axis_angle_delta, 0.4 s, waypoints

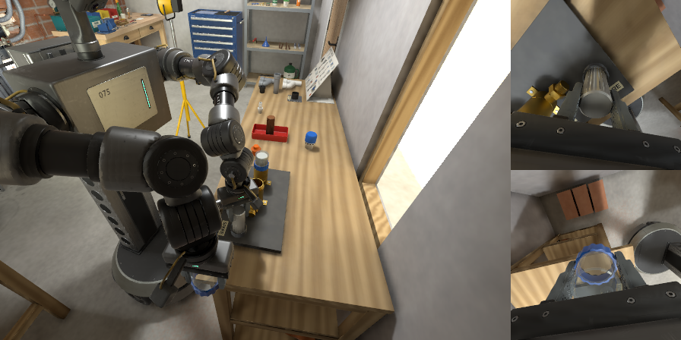R 590 -329 216, 0 0 -100, -98 -22 0, 58. L 546 -81 106, 0 0 -100, -68 -73 0, 41. Base. Camera 742 -485 692, -26 70 -66, 93 37 4

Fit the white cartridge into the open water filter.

right position: 0.0 0.0 0.0; gripper: 4.7
left position: 0.1 1.0 10.7; rotation: 0.21 -0.92 0.33 0.1; gripper: 3.5
base: 0.0 0.0 0.0
